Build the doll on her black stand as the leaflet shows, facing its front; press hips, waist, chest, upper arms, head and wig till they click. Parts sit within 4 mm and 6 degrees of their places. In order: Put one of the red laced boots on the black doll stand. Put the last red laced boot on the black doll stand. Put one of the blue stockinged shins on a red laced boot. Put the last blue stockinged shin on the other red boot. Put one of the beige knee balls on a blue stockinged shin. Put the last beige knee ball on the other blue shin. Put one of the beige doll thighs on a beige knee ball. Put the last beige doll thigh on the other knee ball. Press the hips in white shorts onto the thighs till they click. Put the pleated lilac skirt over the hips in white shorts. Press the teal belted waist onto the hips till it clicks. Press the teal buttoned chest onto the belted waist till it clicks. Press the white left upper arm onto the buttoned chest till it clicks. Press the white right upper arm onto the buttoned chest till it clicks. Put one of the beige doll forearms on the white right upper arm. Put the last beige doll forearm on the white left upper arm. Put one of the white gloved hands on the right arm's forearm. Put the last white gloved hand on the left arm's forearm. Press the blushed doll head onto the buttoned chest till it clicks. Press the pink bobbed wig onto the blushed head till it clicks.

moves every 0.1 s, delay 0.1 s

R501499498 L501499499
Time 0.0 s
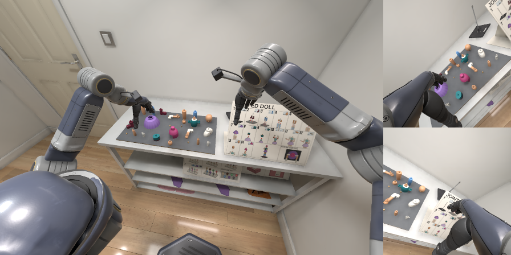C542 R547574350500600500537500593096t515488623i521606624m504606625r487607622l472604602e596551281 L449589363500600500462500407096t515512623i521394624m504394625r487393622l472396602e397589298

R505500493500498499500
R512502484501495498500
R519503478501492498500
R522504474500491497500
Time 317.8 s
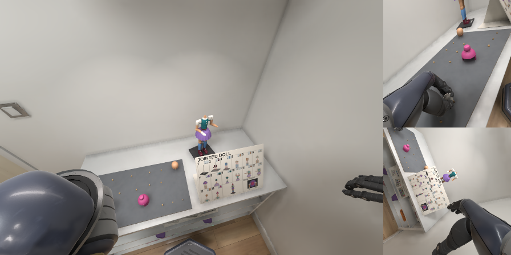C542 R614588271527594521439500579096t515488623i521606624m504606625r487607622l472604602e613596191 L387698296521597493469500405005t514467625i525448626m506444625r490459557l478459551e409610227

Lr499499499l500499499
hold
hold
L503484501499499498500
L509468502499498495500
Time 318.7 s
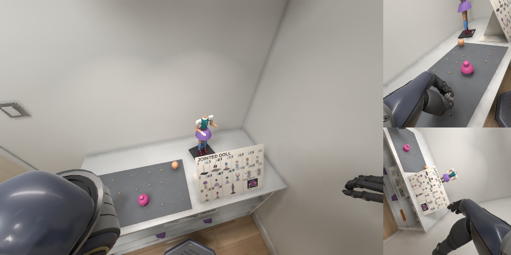C542 R614588271527594521439500579096t515488623i521606624m504606625r487607622l472604602e613596191 L400682297532595493474501403005t514467625i525448626m506444625r490458556l478458551e413605216

L559493509499498493500e516502488
L560497509499499494500e515504491
L561500509500499495500e514504493
L561501508500499496500e512504495
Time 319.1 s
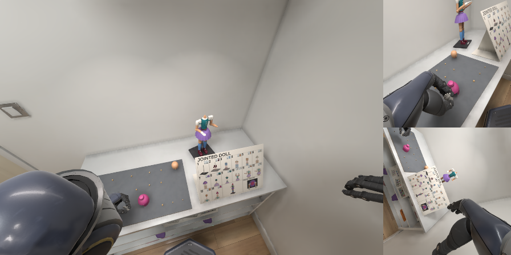C542 R614588271527594521439500579096t515488623i521606624m504606625r487607622l472604602e613596191 L427679301540591492477502403005t514467625i525448626m506444625r490458556l478458551e419606211

L560500508500500496500t504487496r500499500e509505498
L560499509500500497500e507507501
L560499509501500497500e507509504
L561498510501501497500
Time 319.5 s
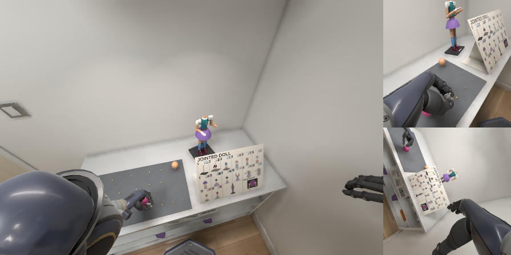C542 R614588271527594521439500579096t515488623i521606624m504606625r487607622l472604602e613596191 L455679304545589492478503402005t515466625i525448626m506444625r490457556l478458550e422609212

L560496510501501498500
L560495510
L560493510501500499500
L560491511502501498500
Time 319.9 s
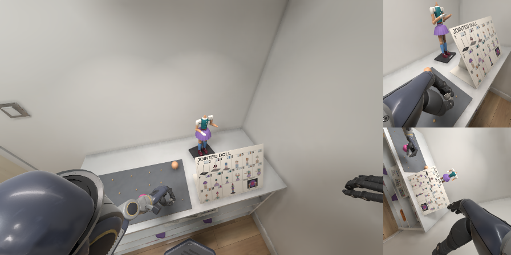C542 R614588271527594521439500579096t515488623i521606624m504606625r487607622l472604602e613596191 L482677308547588493477504403005t515466625i525448626m506444625r490457556l478458550e431617215

L559489511502501499500
L558487512502501500500
L557485514503502500500
L556483514503502501500
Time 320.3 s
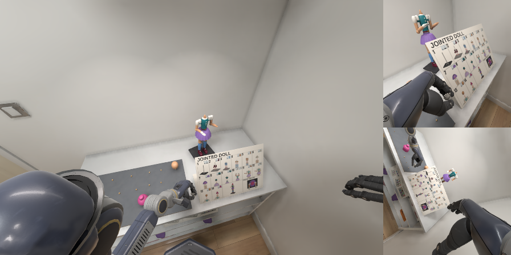C542 R614588271527594521439500579096t515488623i521606624m504606625r487607622l472604602e612596191 L509672314548588495476508403005t515466625i525448626m506444625r490457556l478458550e442626224

L555480515504502501500
L554477517505501502500
L551473520506501503500
L547469523507501503500
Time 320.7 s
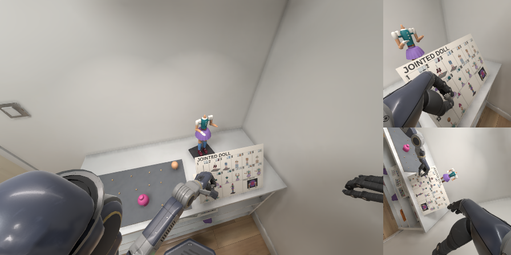C542 R614588271527594521439500579096t515488623i521606624m504606625r487607622l472604602e612596191 L534663321545589500473513405005t515466625i525448626m506444625r490457556l478458550e449635245

L542466526509501504500
L537463529511501505500t502488496
L528460534512500507500
L519459538514499508500
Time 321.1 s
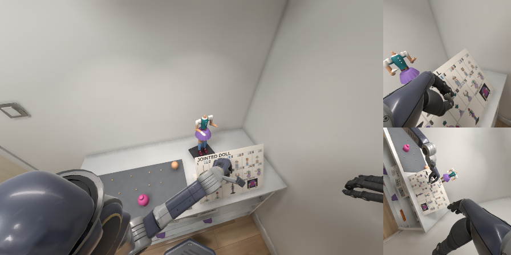C542 R614588270527594521439500579096t515488623i521606624m504606625r487607622l472604602e612596191 L552648334538592513470525408005t515466624i525448626m506444625r490457556l478458550e457634277

L507459542516498509500
L497461544517497509500
L490465544518496509500
L486471543518495510500
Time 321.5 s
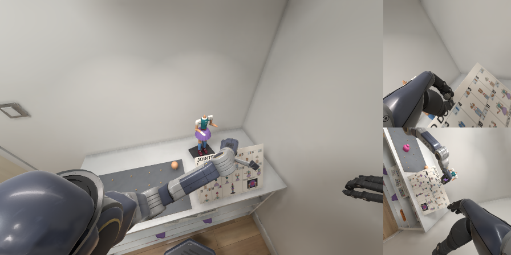C542 R614588270527594521439500579096t515488623i521606624m504606625r487607622l472604602e612596191 L554631354524590536469543415005t515466624i525448626m506444625r490457556l478458550e464628293

L484476541518494510500
L484481538519493509500
L485488535519493508500
L487494532518492508500
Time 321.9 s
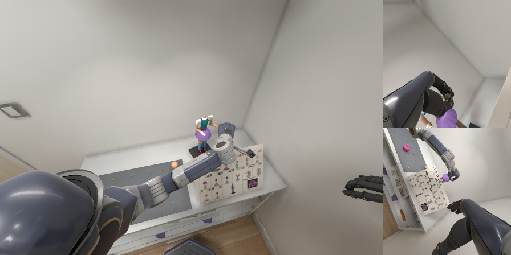C542 R614588270527594521439500579096t515488623i521606624m504606625r487607622l472604602e612596190 L547621373507578562469561427005t515466624i525448626m506444625r490457556l478458550e465625298

L490502529518492508500e502493509
L494509525519492507500e504493509
L499518520517492506500
L503523515515493506500
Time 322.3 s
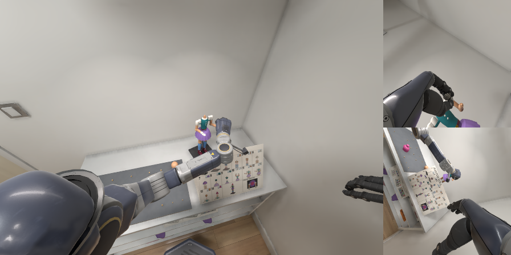C542 R614588270527594521439500579096t515488623i521606624m504606625r487607622l472604602e612596190 L544622386490558581470575442005t515466624i525448626m506444625r490457556l478458550e468622302

L504524511513494505500
L505522507510495503500
L502513503505498501500
hold
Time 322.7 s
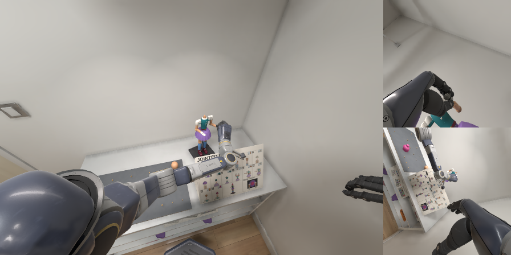C542 R614588270527594521439500579096t515488623i521606624m504606625r487607622l472604602e612596190 L546632391480543588469583453005t515466624i525448626m506444625r490457556l478458550e475619304

L497499500500500500500
L498499499
hold
hold
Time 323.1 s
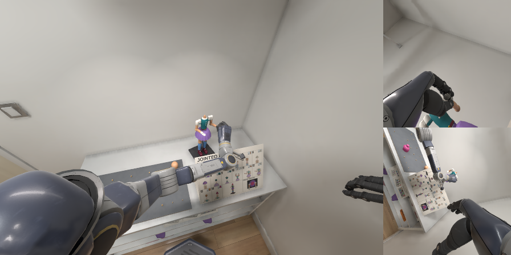C542 R614588270527594521439500579096t515488623i521606624m504606625r487607622l472604602e612596190 L546632391480542588469583453005t515466624i525448626m506444625r490457556l478458550e475619304

hold
hold
hold
Li497507497
L497499500
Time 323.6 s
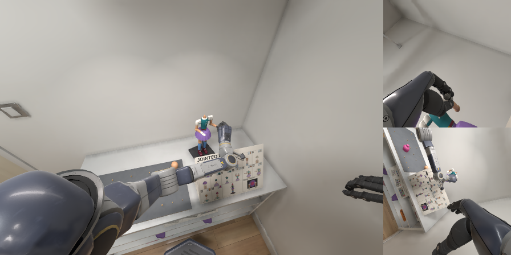C542 R614588270527594521439500579096t515488623i521606624m504606625r487607622l472604602e612596190 L546632391480542588469583453005t515466624i525448626m506444625r490457556l478458550e475619304

hold
hold
hold
L499498499501495498500
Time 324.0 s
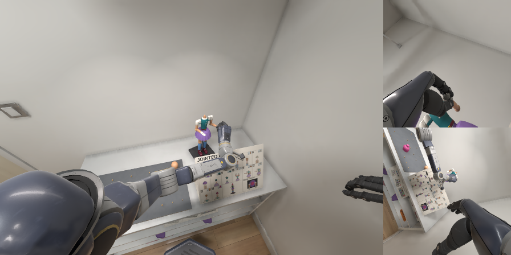C542 R614588270527594521439500579096t515488623i521606624m504606625r487607622l472604602e612596190 L545632392480542588469583453005t514467624i523448626m506444625r490457556l478458550e475619304

L500498500501491496500t502490497i499506498m500505498
L500499502t502489497
L497501504500498499500
L494502505
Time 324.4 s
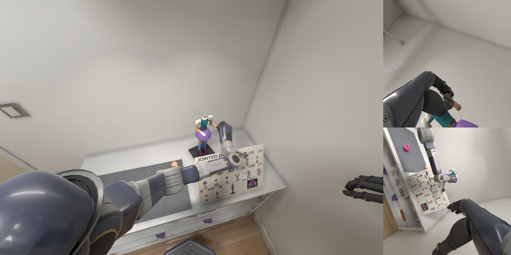C542 R614588270527594521439500579096t515488623i521606624m504606625r487607622l472604602e612596190 L545632392474542587475584452005t514467624i524448626m506444625r490457556l478458550e480616304

L493502506
L493502508t503488497
L494502507
L496501504m500506497
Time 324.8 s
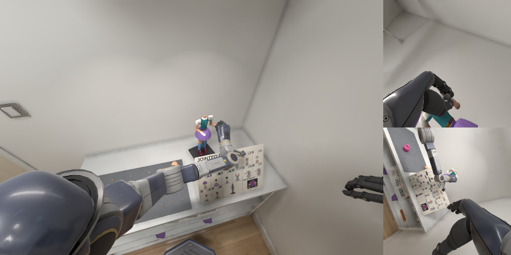C542 R614588270527594521439500579096t515488623i521606624m504606625r487607622l472604602e612596190 L543633396474542587476584452005t514467624i524449626m506444625r490457556l478458550e480616305

hold
hold
hold
Lt502491497i498505498m499504498
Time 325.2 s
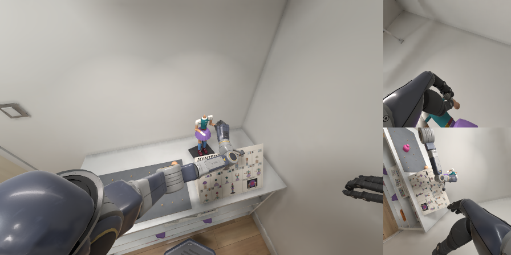C542 R614588270527594521439499579096t515488623i521606624m504606625r487607622l472604602e612596191 L543633396474542587476584452005t514467625i524448626m507444625r490457556l478458550e480615305

Lt501497499i499502499m500501499
Lt500501500i500499500m500499500
Lt500502500i500498500m500498500
Lt500503500i500497500m500496500
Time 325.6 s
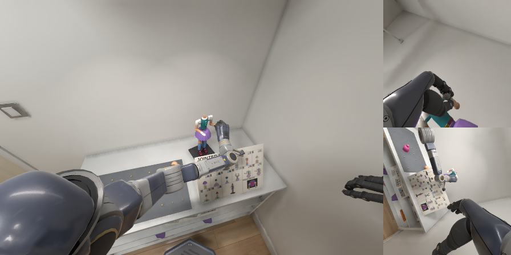C542 R614588270527594521439500579096t515488623i521606624m504606625r487607622l472604602e612596191 L543633396474542587476584452008t514468625i524447626m506443625r490457556l478458550e480615305

Lt500504500i500495500m500495500
Lt501509500i500486500m500490501r500502503l500501503
Lt501506500i500487500m500493501r500502506
Lt501501500i500491500r500500505l501502506
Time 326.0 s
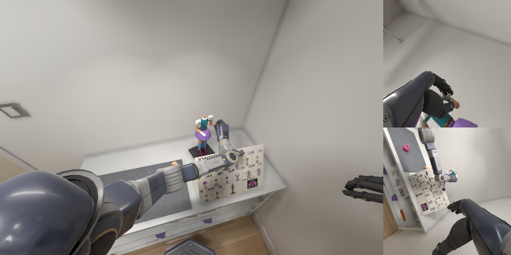C542 R614588270527594521439500579096t515488623i521606624m504606625r487607622l472604602e612596190 L543634396474543587476584451023t515474625i524438626m506435625r490458558l478459552e480615305

Lr500500503l501501503
L500498497r500500502
L504496489r500500502l500500502
L507493478r500500502
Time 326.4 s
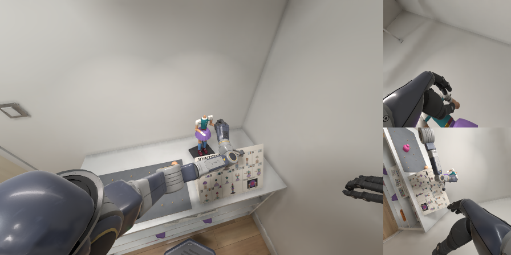C542 R614588270527594521439500579096t515488623i521606624m504606625r487607622l472604602e612596190 L543633395474542587476584452026t515474625i524433626m506433625r490459562l479460556e480616304

L504488466r500500502
L496485459t500503500i500497500m500496500l500500502
L479485462t500512500i500488500m500488500r500501501
L464487468t500518500i500483500m500483500r500501501
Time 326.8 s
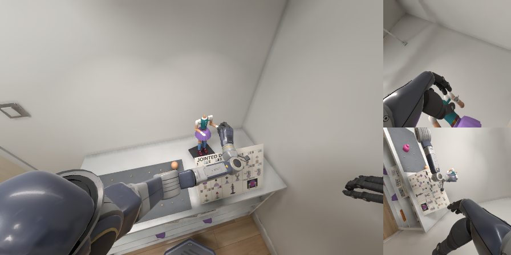C542 R614588270526594521439499579096t515488623i521606624m504606625r487607622l472604602e612596190 L543628380474543587476584452029t515475625i524431626m506431625r490459565l478460558e472623298

L454493477499500500500m500486500r500501501
L449498484497501499500
L449502489491502497500
L452504492486502496500
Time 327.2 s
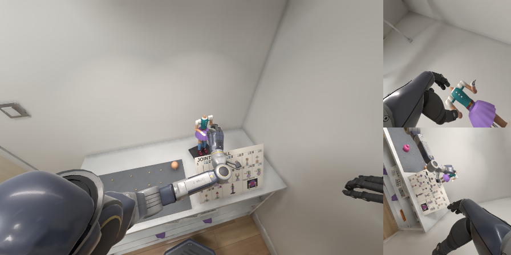C542 R614588270527594521439500579096t515488623i521606624m504606625r487607622l472604602e612596190 L524626371476547585476582448061t515491625i524415626m506415626r490460566l478460559e454633282

L455507495484502496500
L458510497483503495500
L461513499483503495500
L463515501484503496500
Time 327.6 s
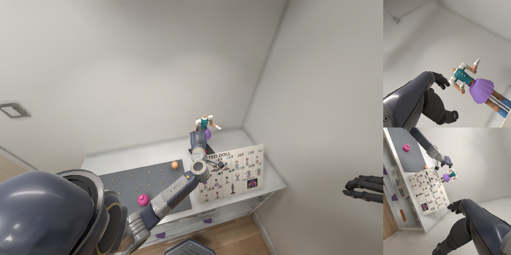C542 R614588270527594521439500579096t515488623i521606624m504606625r487607622l472604602e612596191 L505631370483569571479567429062t515492625i524415626m506415626r490460566l478460559e451636263

L465518501484503496500
L466521501483504496500
L468524502483504497500
L470528502482504497500
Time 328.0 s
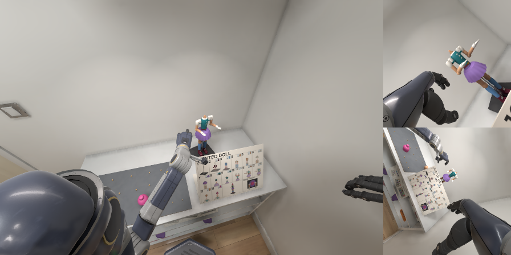C542 R614588270527594521439500579096t515488623i521606624m504606625r487607622l472604602e612596191 L490640370491585552478549416062t515492625i524415626m506415626r490460566l478460559e452637258

L472533502482504497500
L474537502483503497500
L476542503483503497500
L479546503484503498500
